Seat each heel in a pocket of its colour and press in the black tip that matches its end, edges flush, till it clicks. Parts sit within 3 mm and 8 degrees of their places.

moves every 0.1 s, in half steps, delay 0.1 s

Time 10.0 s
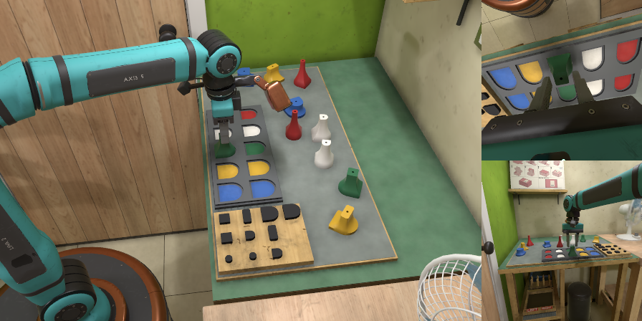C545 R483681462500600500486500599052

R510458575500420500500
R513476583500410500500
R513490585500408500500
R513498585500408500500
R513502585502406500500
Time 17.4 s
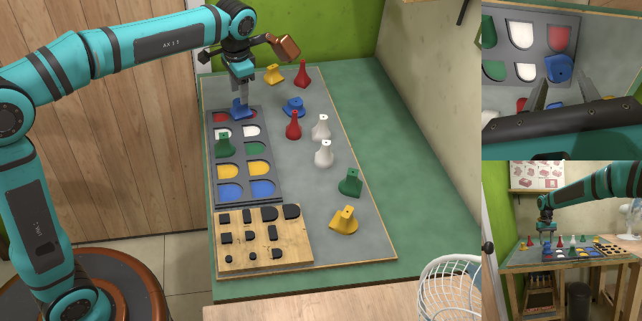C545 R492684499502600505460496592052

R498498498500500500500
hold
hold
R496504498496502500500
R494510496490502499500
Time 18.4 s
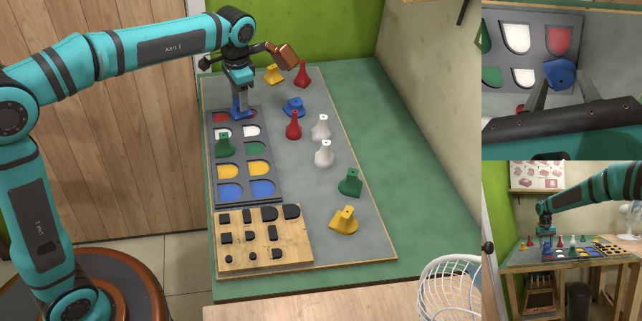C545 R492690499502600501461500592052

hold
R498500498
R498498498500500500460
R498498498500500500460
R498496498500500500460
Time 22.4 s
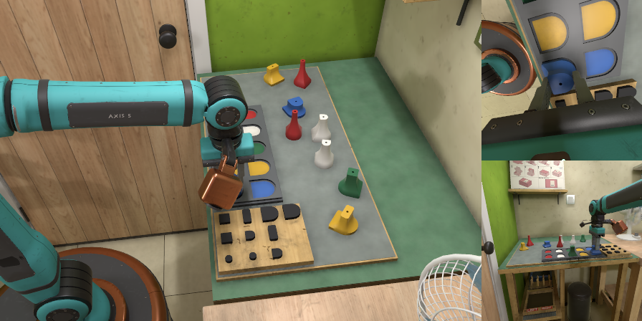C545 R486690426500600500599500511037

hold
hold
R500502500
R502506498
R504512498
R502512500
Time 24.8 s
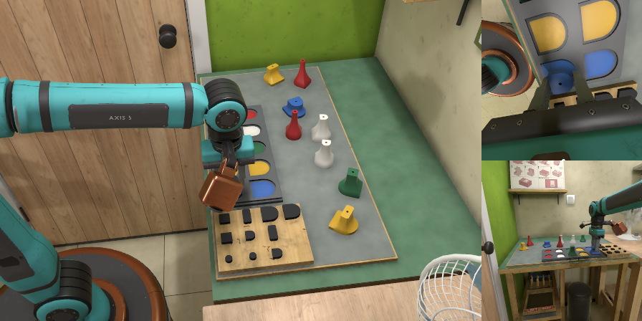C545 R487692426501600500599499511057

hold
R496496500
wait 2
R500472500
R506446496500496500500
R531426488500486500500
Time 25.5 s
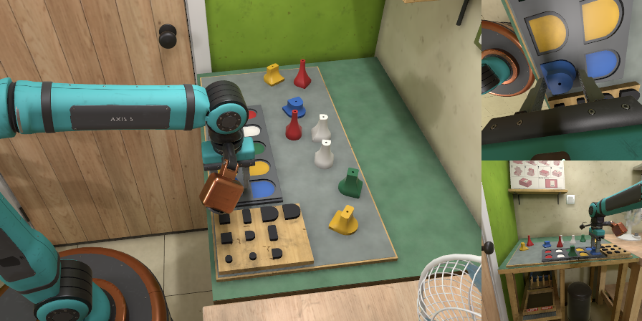C545 R487690426500600500599500511057

R559428477500476500500
R588448467500464500500
R604468460500458500500
R613484454500454500500
R615494454500452500500
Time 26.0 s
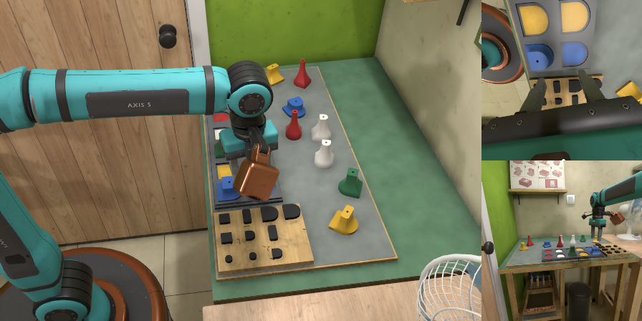C545 R503678420500600500594500534057

R615500454500452498500
R615504454500452498500
R617506457500452498500
R617508457498454498500
R613512458498454498500
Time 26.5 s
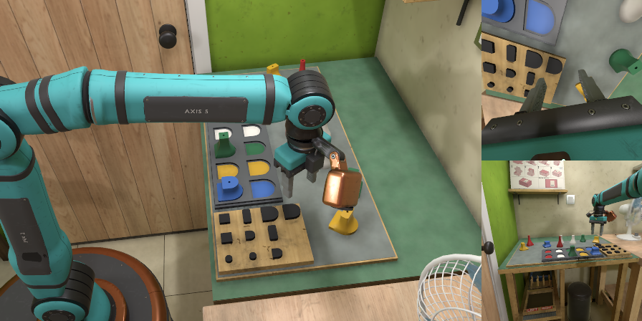C545 R530679410499600501575500567057

R603516458500458498500
R580524468500466498500
R553526477500478498500
R525518489
hold
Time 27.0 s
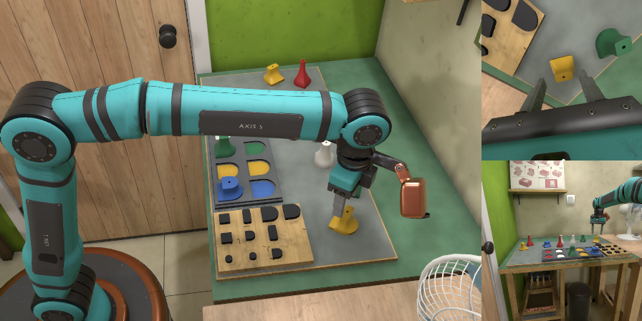C545 R549684402500600500554500584057

hold
hold
hold
R498514502
R498530502500502500500
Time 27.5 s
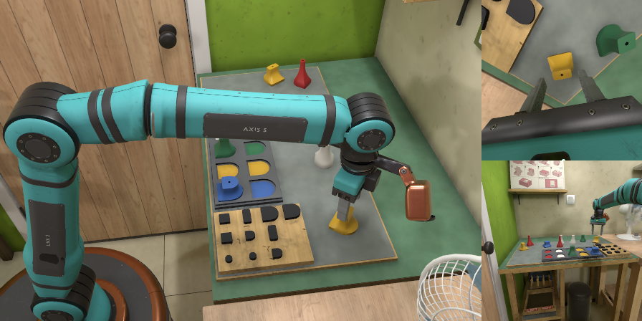C545 R550685402500600500554500584057

R498538502
R498530500
R498514500
hold
hold
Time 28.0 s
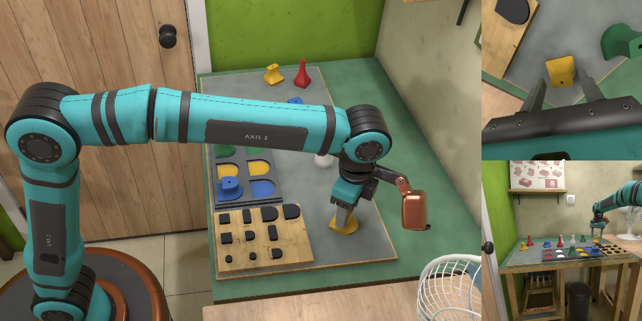C545 R550691402500600500555500584057

R498498500500500500460
R498498500500500500460
R498498500500500500460
R498498502500500500490
R498498502500500500490
R498498502500500500490
R498498500
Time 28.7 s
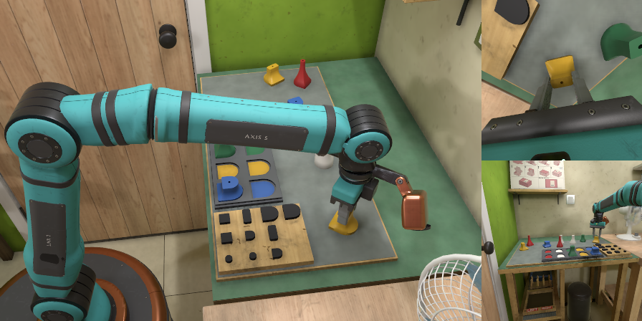C545 R550691402500600500555500584035

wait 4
R490482505500498500500
R475466515500494500500
R448456531500486498500
R421458548500478500500
R405466559500472500500
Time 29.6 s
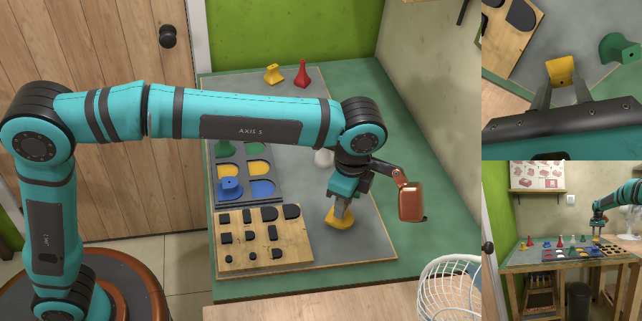C545 R544686405500600500550500587035

R398470564500470500500
R396472564500470500500
R396474564500470500500
R396476562502470500500
R396478562502468500500
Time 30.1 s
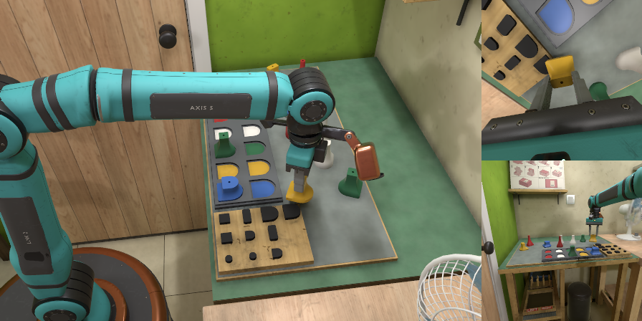C545 R522680420501600500528500596035

R396480564502468502500
R396482564500468502500
R396488564500470502500
R396498562502470500500
R403516559502472500500
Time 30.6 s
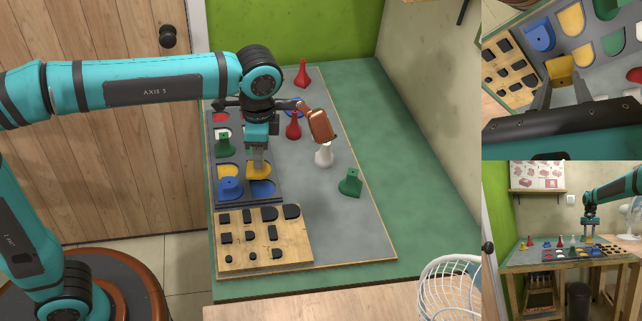C545 R498676434500600499504501600035

R415534551502476500500
R442546535500484500500
R469546518
R490530505
R496512502502500502500
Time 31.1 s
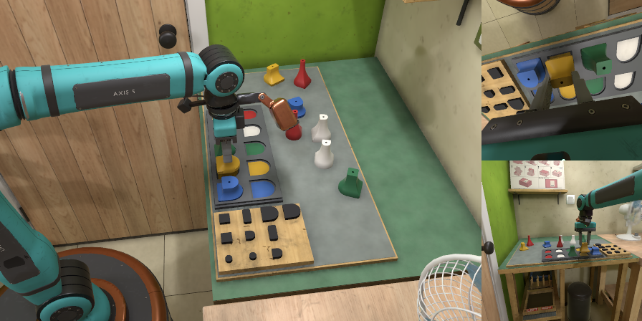C545 R484684443501600500489500599035

R498500500
hold
hold
R498504498
R498510498
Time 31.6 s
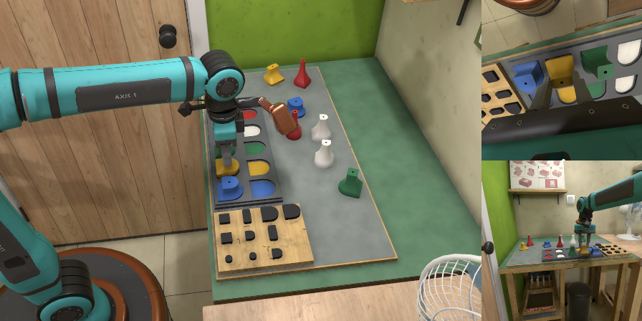C545 R484686443500600500489500599035

R498514498
R498514498
R498510498
hold
hold
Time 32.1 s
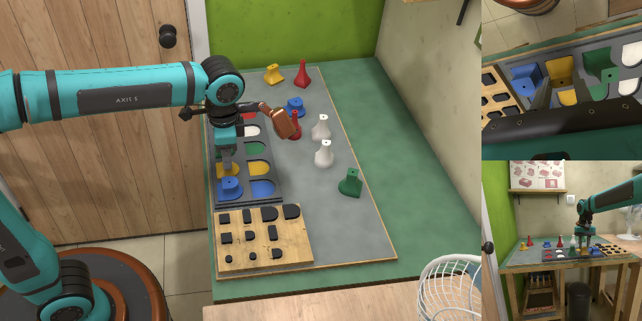C545 R484689443500600500489500599035

R498500500500500500514
hold
hold
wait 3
R500470502500496498500
R502442508500488498488
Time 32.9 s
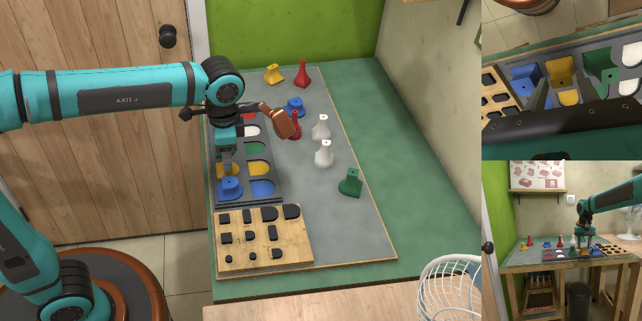C545 R484689443500600500489500599049

R508426531500466500500
R517434555500440500500
R524452577500420500500
R527468586500410500500
R527480590500408500500
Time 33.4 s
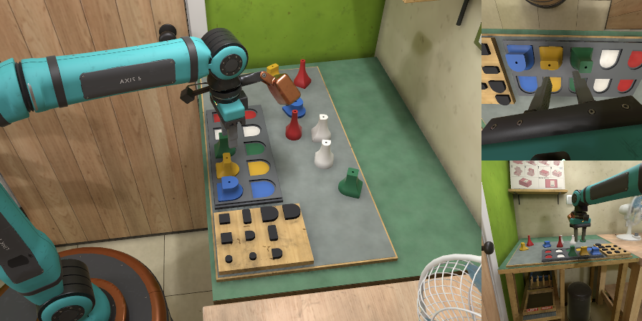C545 R487677451500600500459500591037

R527488590500406500500
R527494590502406500500
R527498590502406500500
R529500590502406500500
R527500590500406500500
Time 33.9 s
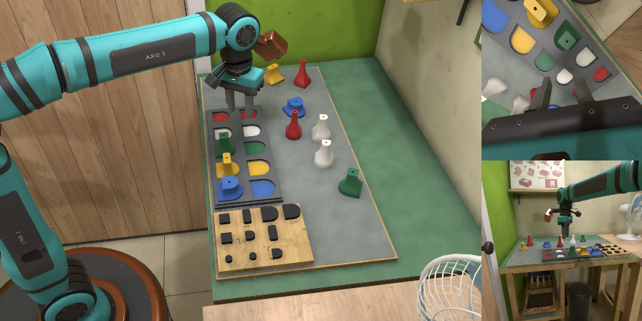C545 R494674474501600500406501533037

R527502590500406500500
R527502588502406500500
R529502588502406502500
R527504588502406502500
R527506588500406500500
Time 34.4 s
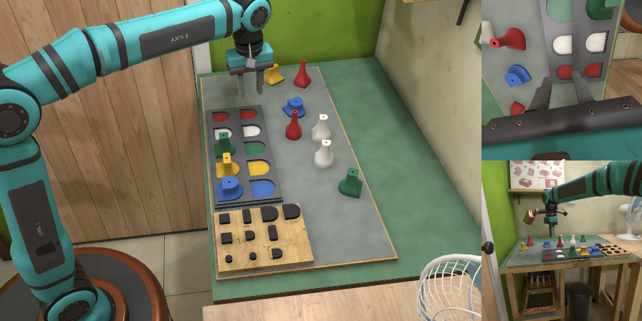C545 R500675492500600500406500466037

R527506588500406500500
R527504588500406500500
R527506588500406500500
R527506588502406500500
R527508586502406500500
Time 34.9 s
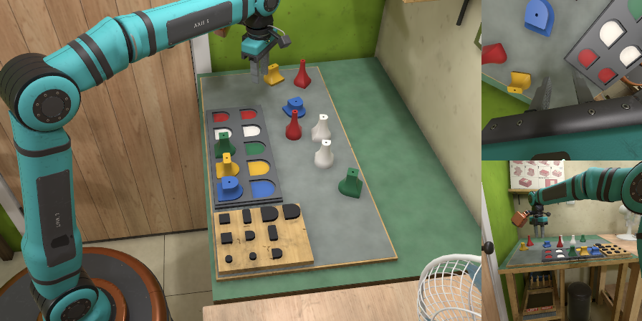C545 R508677515500600500461500408037

R527508588500408500500
R527512586500408500500
R527514586500408500500
R526518580500414500500
R520522563500432500500
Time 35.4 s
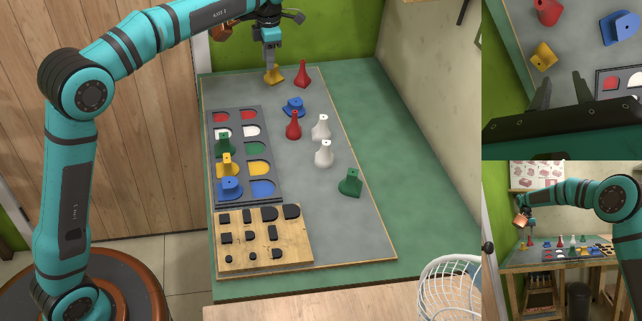C545 R514680535500600500533500406037

R511526545500452500500
R505518522502474498500
hold
hold
R498494496500502500500
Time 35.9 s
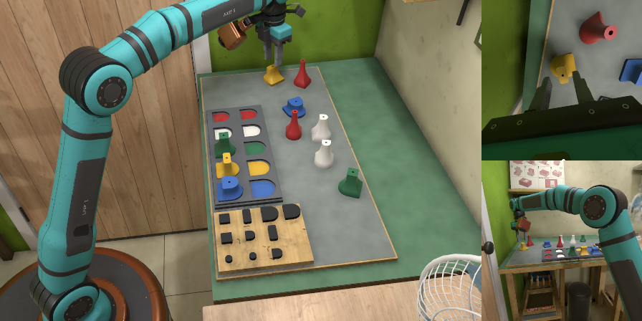C545 R517684543500600500559500419037

hold
hold
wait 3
R498496496
hold
hold
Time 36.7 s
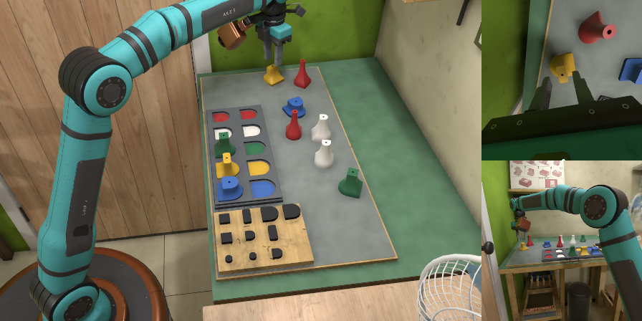C545 R517684542500600500558500418037

hold
R498514498
R498532498
R498538498
R498528498
R498512498
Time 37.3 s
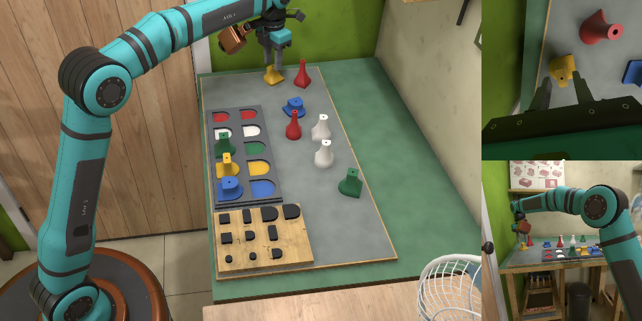C545 R517689542500600500558500418037

R498504498
hold
R498498498500500500462
hold
hold
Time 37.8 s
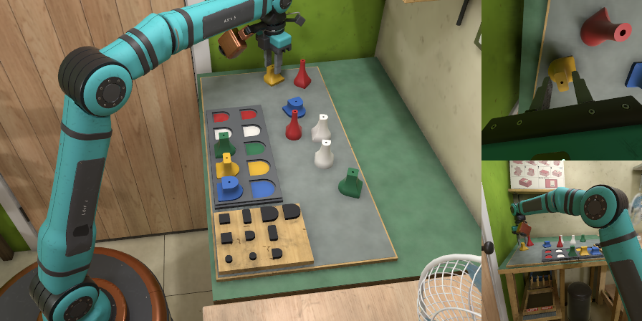C545 R517691542500600500558500418017

hold
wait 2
R497474484500508500500
R494456466500520500500
R488446429500540500500
R484456401500558500500
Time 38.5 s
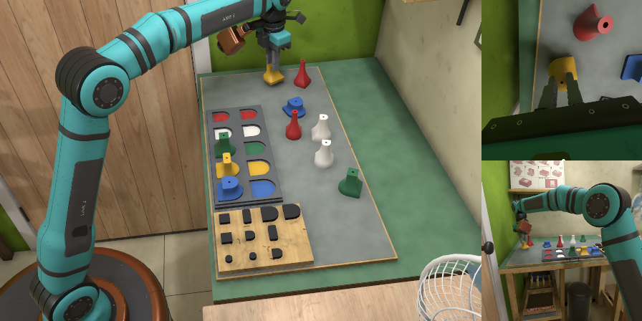C545 R516685537500600500548500412017

R483468381500570500500
R483478375500576500500
R483486375500576500500
R481490373500576500500
R481492373500576500500
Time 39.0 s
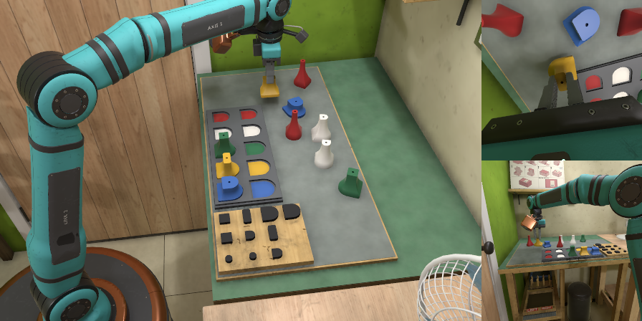C545 R513681510500600500492500400017

R481494373500576500500
R483496373500576500500
R481496373500576500500
R481498373500576500500
R481498373498576500500
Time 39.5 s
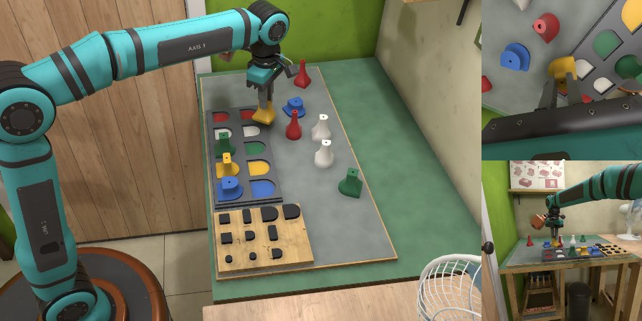C545 R509681481500600501436501423017

R481500373498576500500
R481502373498576500500
R481506377500574500500
R483510385500570500500
R487516409500556500500
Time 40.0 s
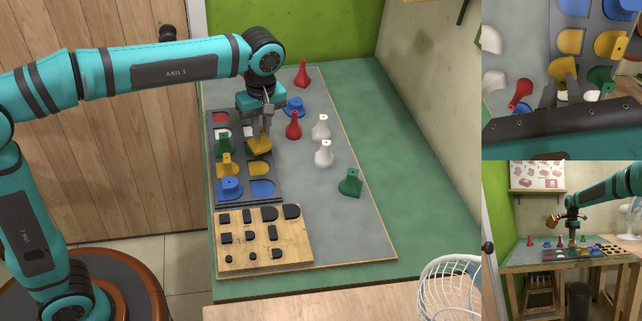C545 R505683453500600501404500472017

R492520437498538500500
R496516468498518500500
hold
hold
R498496500500500498500
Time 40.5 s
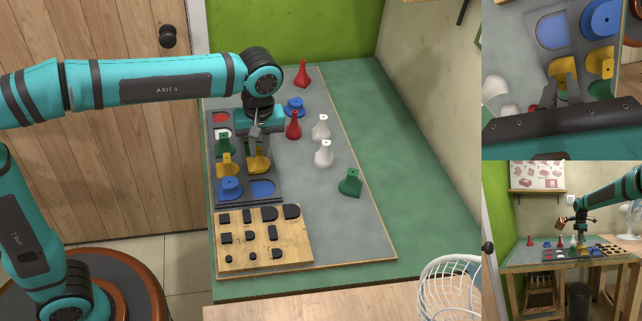C545 R504686445500600500401500489017

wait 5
R498498500
hold
hold
R500504500
R500510500500502500500
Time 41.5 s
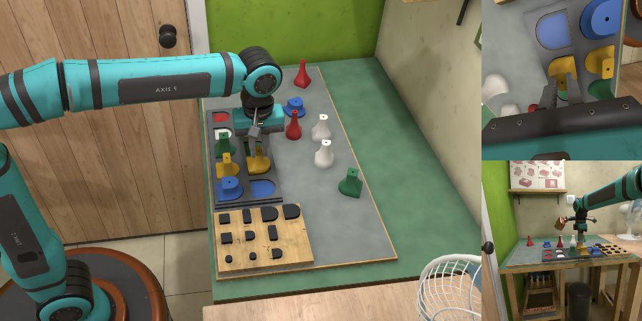C545 R504686445500600500401500489017

R498514500
R498514498
R498516498
hold
hold
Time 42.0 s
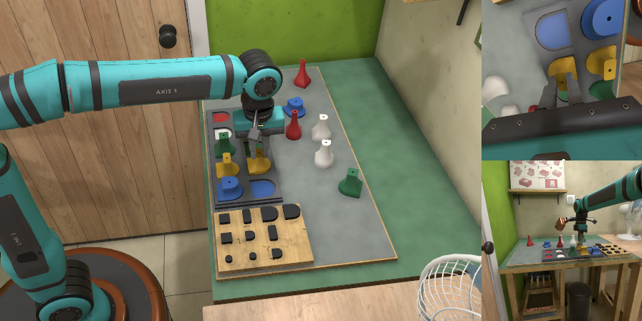C545 R504687445501600501401501490017

hold
R498504502
R498498504
hold
R496500504
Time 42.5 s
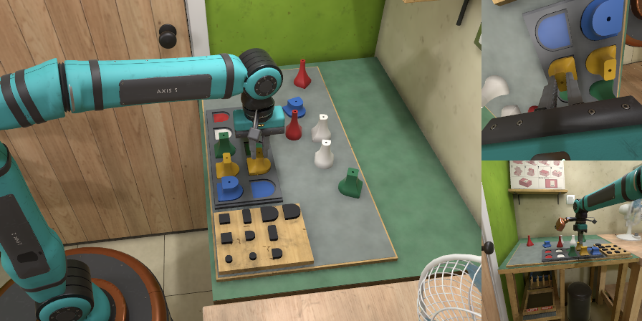C545 R504687445500600500401500490017

R498506502
R498512500
R498512500
hold
hold
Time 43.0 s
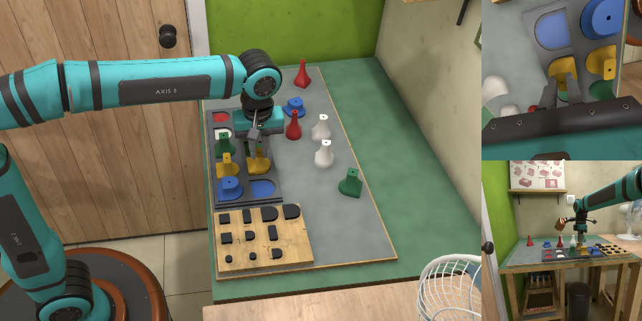C545 R504687445500600501401501490017

R498504500
R498498500
hold
R498500498
R498506498
R498510498
R498512500
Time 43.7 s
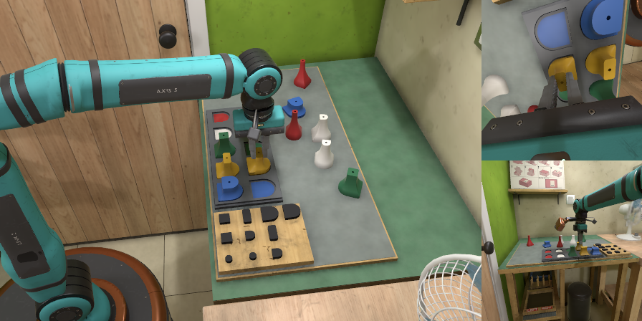C545 R504687445501600501401501490017

hold
hold
R500504498
R500498496
hold
hold
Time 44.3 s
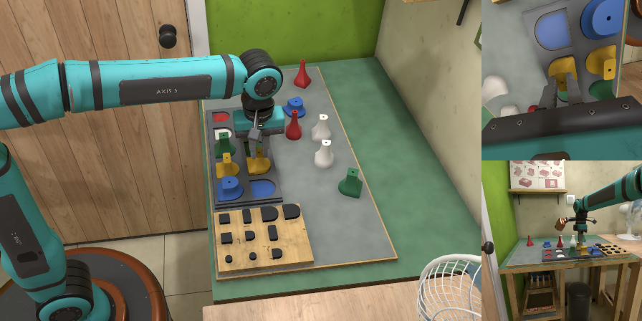C545 R504687445500600500401500490017

R498504498
R498510500
hold
hold
R498510500498500500520
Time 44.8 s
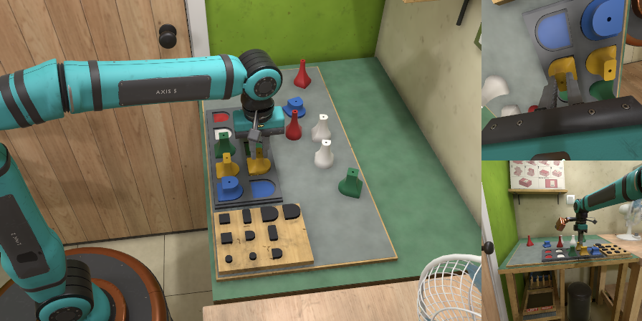C545 R504687445501600501401501490017

hold
hold
hold
hold
hold
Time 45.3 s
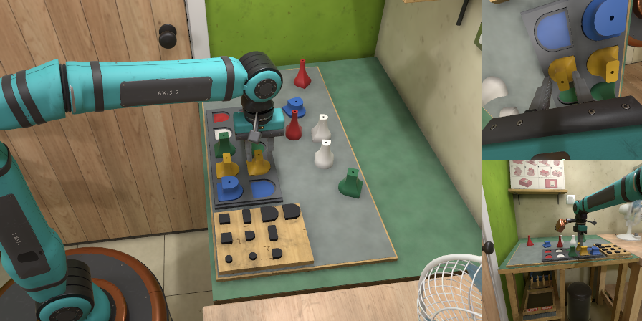C545 R504689445500600500401500490037

hold
R502476498
R508454494500504500507
R537442486500510500500
R567450478500518500500
R596466469500524502500
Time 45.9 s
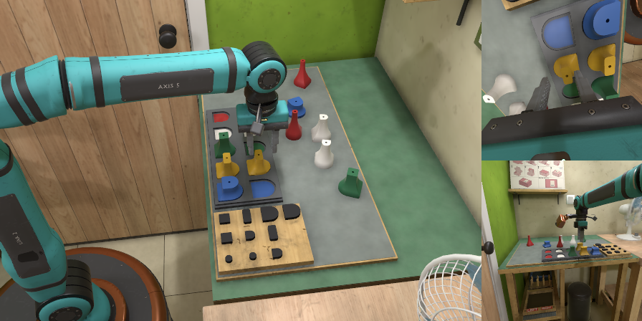C545 R509680443500600500400500495044

R608478466500526500500
R612486462500528500500
R614492462500528498500
R614496462500528500500
R614500464500528500500
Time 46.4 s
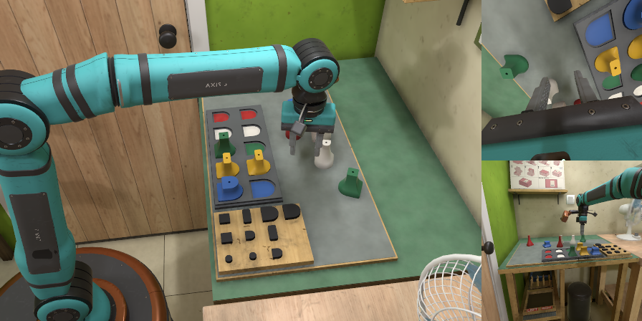C545 R533677436500600501401500514044

R610504464500526498500
R602508466498524498500
R578516472498520498500
R551522483498514500500
R522518493
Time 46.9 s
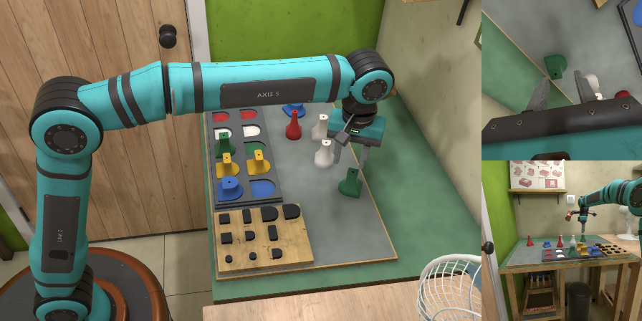C545 R556681429499600500406499534044

R506506496500502498500
hold
hold
hold
R500516500
